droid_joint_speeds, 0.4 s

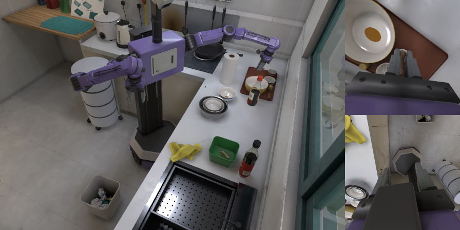R joints 104 85 108 132 54 146 -142, 331 -309 1077, 0 0 -100, -71 -71 0, 60. L joints 131 74 21 42 -20 -113 50, 360 719 916, -14 -19 -97, -82 58 0, 15. Torso joints 713. Base. Camera 1217 -709 1899, -58 42 -70, 57 82 2

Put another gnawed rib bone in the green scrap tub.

[0.00, 0.00, 0.00, 0.00, 0.00, 0.00, 0.00, 0.37, 0.13, -0.23, 0.08, 0.16, -0.20, -0.07, -0.62, 0.90, 0.000, 0.000, 0.000, 0.000]
